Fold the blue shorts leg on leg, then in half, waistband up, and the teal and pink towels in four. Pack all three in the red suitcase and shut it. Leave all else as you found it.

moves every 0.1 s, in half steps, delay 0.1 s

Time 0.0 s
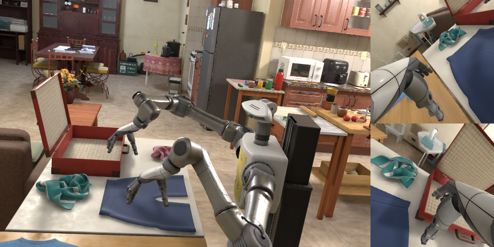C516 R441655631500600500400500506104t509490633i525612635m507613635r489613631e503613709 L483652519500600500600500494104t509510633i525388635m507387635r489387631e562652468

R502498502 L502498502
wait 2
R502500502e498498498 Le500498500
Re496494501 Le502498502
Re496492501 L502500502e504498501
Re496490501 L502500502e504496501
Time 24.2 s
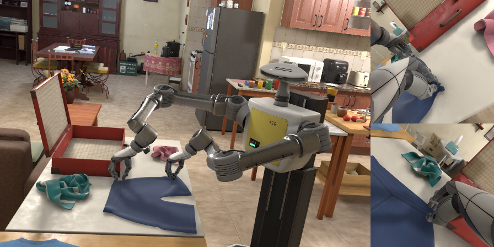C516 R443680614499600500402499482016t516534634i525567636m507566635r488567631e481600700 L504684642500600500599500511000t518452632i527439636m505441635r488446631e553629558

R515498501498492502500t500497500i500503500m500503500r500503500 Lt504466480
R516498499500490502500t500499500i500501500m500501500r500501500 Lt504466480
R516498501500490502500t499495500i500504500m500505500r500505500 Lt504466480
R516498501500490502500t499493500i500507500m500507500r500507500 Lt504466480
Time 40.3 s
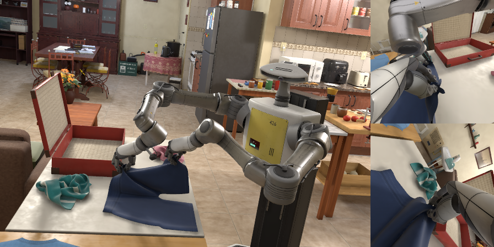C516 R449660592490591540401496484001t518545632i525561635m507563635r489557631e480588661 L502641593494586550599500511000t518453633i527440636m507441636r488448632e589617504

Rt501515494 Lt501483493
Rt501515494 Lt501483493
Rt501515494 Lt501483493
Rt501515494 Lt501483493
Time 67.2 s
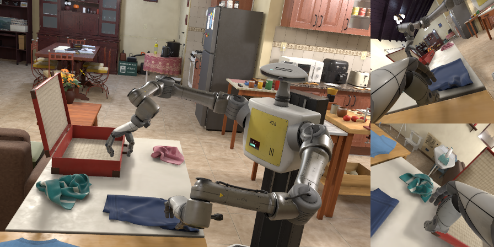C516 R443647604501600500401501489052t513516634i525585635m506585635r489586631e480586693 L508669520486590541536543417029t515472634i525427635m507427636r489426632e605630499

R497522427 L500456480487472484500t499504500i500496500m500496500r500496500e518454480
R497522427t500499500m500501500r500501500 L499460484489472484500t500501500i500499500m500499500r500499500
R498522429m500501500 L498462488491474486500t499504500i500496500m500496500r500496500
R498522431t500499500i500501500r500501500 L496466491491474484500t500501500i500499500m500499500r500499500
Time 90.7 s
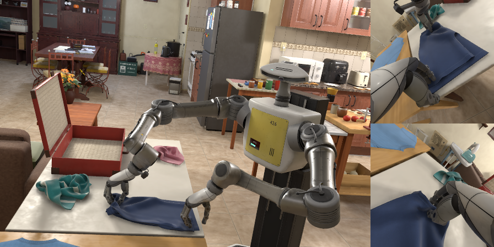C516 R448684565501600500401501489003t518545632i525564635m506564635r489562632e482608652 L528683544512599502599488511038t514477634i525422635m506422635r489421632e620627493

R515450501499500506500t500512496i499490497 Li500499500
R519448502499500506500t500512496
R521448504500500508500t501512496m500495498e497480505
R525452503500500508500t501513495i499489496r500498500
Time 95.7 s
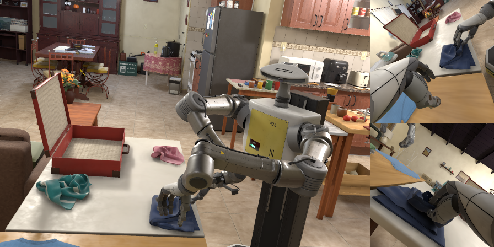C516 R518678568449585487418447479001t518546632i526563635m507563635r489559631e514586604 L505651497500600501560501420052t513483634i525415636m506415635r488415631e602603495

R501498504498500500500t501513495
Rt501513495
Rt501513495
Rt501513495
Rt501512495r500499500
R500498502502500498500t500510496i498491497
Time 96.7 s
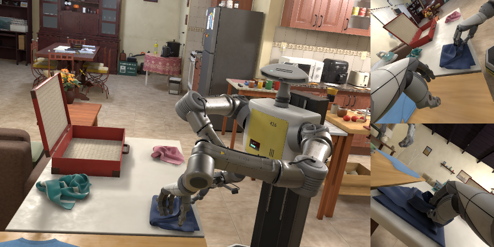C516 R518678568450586487417448478002t518545633i525563635m507563636r489558631e513586605 L505651497500600500560500420052t513483634i525415636m506415635r488415631e602603495

R503498504501500496500t499492502i500502500m500502500r500507500
R502498502501500496500i500502500m500501500r500505500
R502500502501500496500t499492501i500504500m500504500r500506500
R503500504501500496500t499497500i500501500m500502500r500502500
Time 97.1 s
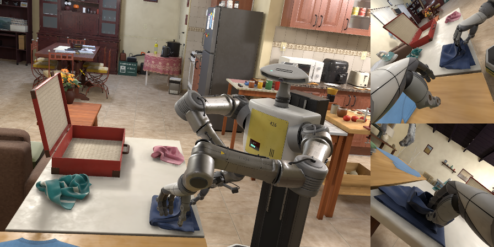C516 R519678568452587488416451478011t516537635i525564635m507564635r489565631e513585606 L505651497500600500560500420052t513483634i525415636m506415635r488415631e602603495

R503500504501500494500t499496499i500504500m500504500r500504500
R505500503501500494500t500500499i500502500m500501500r500501500
R505500503501500494500t500497500i500504500m500503500r500504500
R505500503501500494500
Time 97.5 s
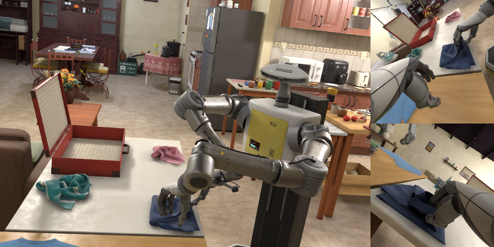C516 R519678568455589488414454478018t516533634i525568635m507568635r488568631e511585607 L505651497500600500560500420052t513483634i525415636m506415635r488415631e602603495

R505500503501500494500t499497500i500503500m500504500r500504500e497492505
R505500503503500493500m500502500r500502500e500488502
R504498501503500493500t500497500i500503500m500503500r500503500e497490505
R505498503500500492500e493494507
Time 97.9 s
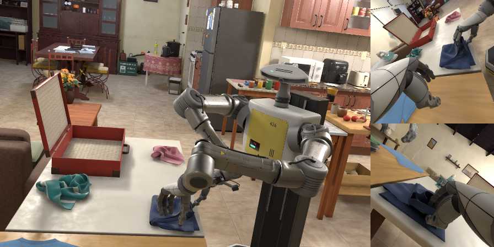C516 R520679568460591490412458477024t515530634i525571635m507571635r488572631e511583607 L505651497500600500560500420052t513483634i525415636m506415635r488415631e602603495

R507502503500500492500t500497500i500503500m500503500r500503500
R509500504502500491500r500501500
R515500503504500489500t500497500i500503500m500503500r500502500
R517500505502500489500
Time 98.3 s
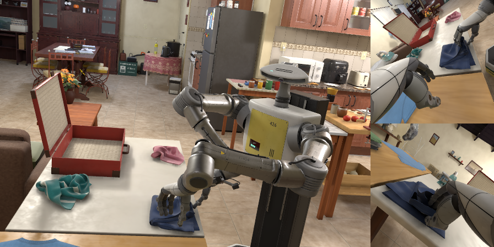C516 R522679568466594491409465476031t515527634i525574635m507574635r488575631e510582608 L505651497500600500560500420052t513483634i525415636m506415635r488415631e602603495

R519502504502500489500t500498500i500502500m500502500r500502500
R519502504502500489500t500498500i500502500m500502500r500502500
R519502504502500491500r500502500
R519500504502500491500t500498500m500502500r500502500
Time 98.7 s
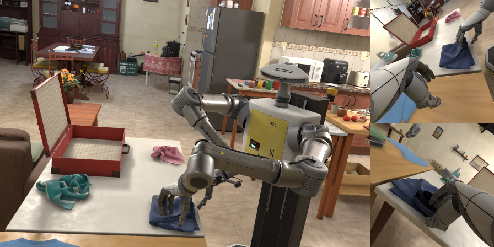C516 R527680569473596493407472476036t514525634i525577635m507577635r488577631e509583610 L505651497500600500560500420052t513483634i525415636m506415635r488415631e602603495

R519500504502500491500
R519500504502500491500
R519500504502500491500
R519500504500500492500i500501500
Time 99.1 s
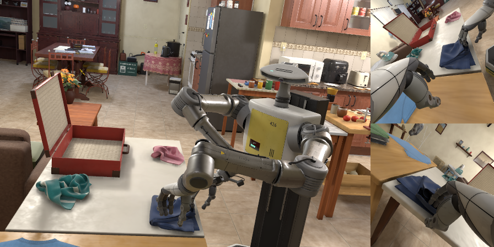C516 R531680569479598495405479476039t514523634i525578635m507579635r488579631e508583610 L505651497500600500560500420052t513483634i525415636m506415635r488415631e602603495

R520500506501500494500
R520500506503500493500
R517498505
R515498503501500496500
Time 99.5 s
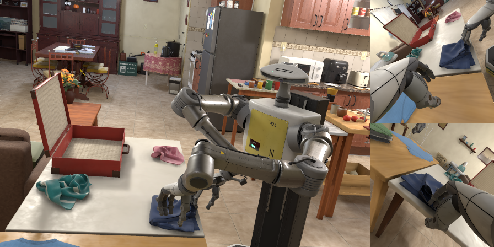C516 R535681570484599496404484475039t514523634i525578635m507579635r488579631e508584610 L505651497500600500560500420052t513483634i525415636m506415635r488415631e602603495

R513498502
R509500502500500498500
R505500503500500498500
R501498504
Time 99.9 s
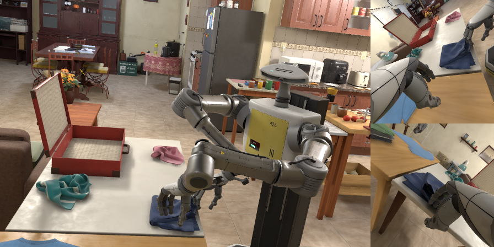C516 R538681570486599496404485475039t514523634i525578635m507579635r488579631e509584609 L506651497500600500560500420052t513483634i525415636m506415635r488415631e602603495

hold
hold
R505482503500502498500t500498500i500501500m500501500r500502500
R507464503501502496500i500502500m500502500
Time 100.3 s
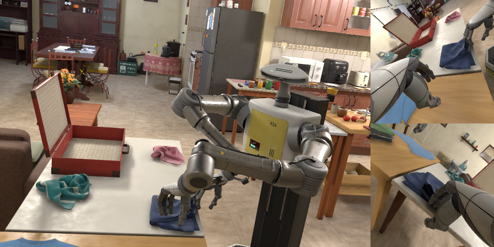C516 R538680570487599497404486476039t514523634i525578635m507579635r488579631e509584609 L505651497500600500560500420052t513483634i525415636m506415635r488415631e602603495

R500446502503504493500t499496500i500504500m500504500r500504500
R490434500502506491500t500498500i500502500m500502500r500502500
R475434497502506491500t499496500i500504500m500504500r500504500
R458442494500506492500t500498500i500501500m500501500r500501500
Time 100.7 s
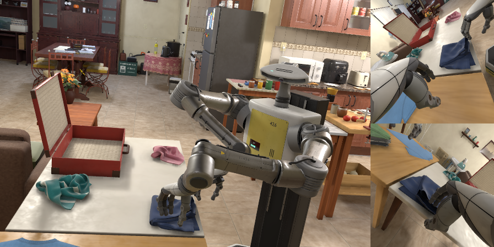C516 R537668570492600498403491479046t514520634i525582635m507582635r488582631e506577614 L506651497500600500560500420052t513483634i525415636m506415635r488415631e602603495

R443460491500506492500t499495500i500504500m500504500r500504500
R435474491500506492500t500499500i500501500m500501500r500501500
R429488490501506494500t499496500i500505500m500504500r500505500
R427496491501504494500t500499500i500501500m500501500r500501500
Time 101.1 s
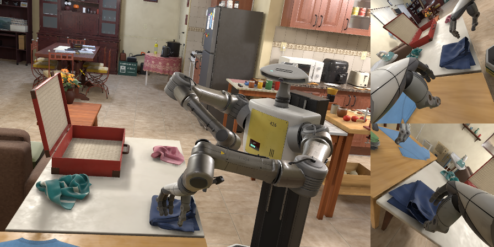C516 R524661567498600499401498483052t513516634i525585635m507585635r488586631e499571625 L505651497500600500560500420052t513483634i525415636m506415635r488415631e602603495

R427500492501504496500t499496500i500504500m500505500r500504500
R427500492499506496500t500499500i500501500m499501500r500501500
R427502492499506496500t499496500i500504500m499504500r500504500
R429506492499506496500t499496500i500504500m500504500r500504500
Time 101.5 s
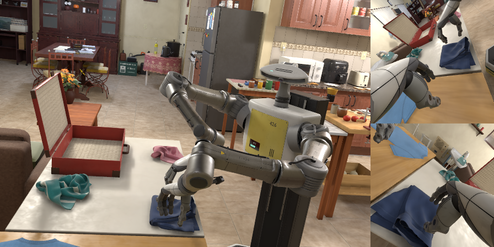C516 R509661565502600500401502487059t512513634i525588635m506589635r488589631e493572634 L505651497500600500560500420052t513483634i525415636m506415635r488415631e603603495

R431516492499506496500
R438526494499506496500
R450532496499506496500
R463536497500506498500
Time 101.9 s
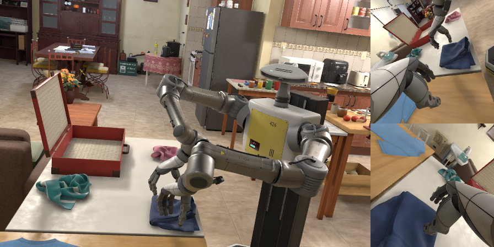C516 R495666563505600501401506491066t512510634i525592635m507592635r488593631e490576638 L505651497500600500560500420052t513483634i525415636m506415635r488415631e603603495

R475530499498504498500
R486522501498502498500
R493510504
R498502502
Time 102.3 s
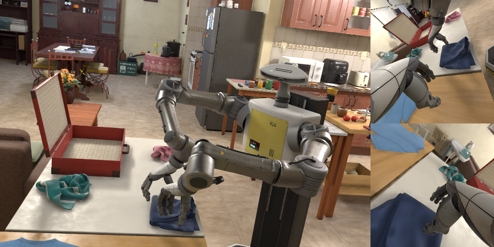C516 R490672562507600501400507494066t512510634i525592635m507592635r488593631e488582639 L505651497500600500560500420052t513483634i525415636m506415635r488415631e603603495

hold
hold
R500506502t500501500i500499500m500499500r500499500
R498514500t500502500i500498500m500498500r500498500
R496522501t500503500m500499500
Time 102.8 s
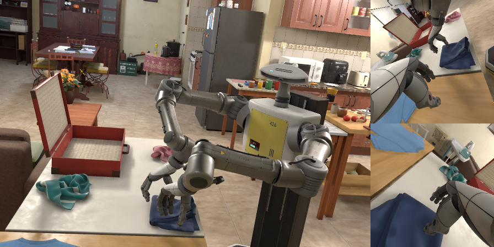C516 R489673562507600500400507494066t512510634i525592635m507592635r488593631e488582639 L505651497500600500560500420052t513483634i525415636m506415635r488415631e603603495

R496528501t500509500i500495500m500498500r500498500
R498532500t500501500i500499500m500499500
R500532500t500506500i500496500m500497500
R500526502t500497500i500501500m500499500
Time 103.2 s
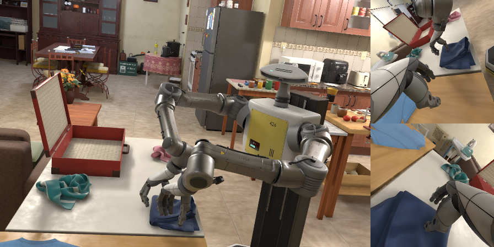C516 R488679562507600500400507494057t513516634i525588635m507590635r488590631e488586637 L505651497500600500560500420052t513483634i525415636m506415635r488415631e603603495

R500520502m500499500
R500516502
R503512504
R503508504t500498500
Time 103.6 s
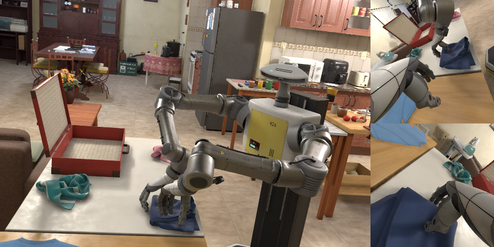C516 R488684561507600500400507494059t513514634i525589635m507589635r488590631e488589636 L505651497500600500560500420052t513483634i525415636m506415635r488415631e603603495

hold
Rt500497500
hold
Rt500500501i500498500m500498500r500498500
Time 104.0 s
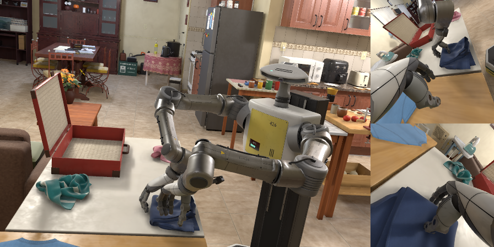C516 R488684561508600500400508494059t513514634i525589635m507589635r488590631e488590637 L506651497500600500560500420052t513483634i525415636m506415635r488415631e602603495

R505506503t500503500m500499500r500495500
R507506503t500508500i500495500m500498500r500494500
R507506503t500502500i500498500m500497500r500498500
R507506503t500503500i500498500m500498500r500497500
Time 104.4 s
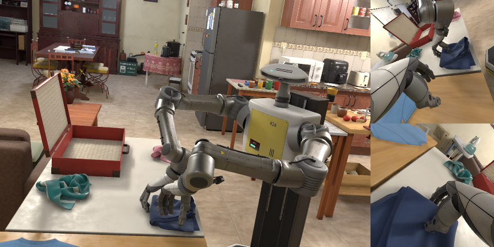C516 R489684562508600500401508494053t513517634i525585635m507587635r488585631e488590636 L506651497500600500560500420052t513483634i525415636m506415635r488415631e602603495

R505506503t501511499i499494500m500496500r500496500
R507506503t501519497i499489499m500494499r500495500 L500498502
Rt501521496i499488498m500493498r500496500
R505506503t501520496i500490498m500493498r500495500
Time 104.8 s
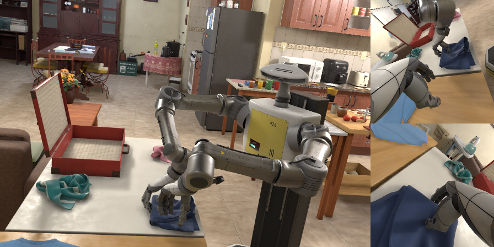C516 R490684562508600500401508493037t515526633i524577635m507581635r488581631e488590636 L506651497500600500560500420052t513483634i525415636m506415635r488415631e602603495

R505506503t501515497i500492499m500493499r500494500
Rt500510498i500493499r500494500
R505504503t500509498i500493499m500495500r500495500
R505504503t500509498i500493499m500495500r500495500
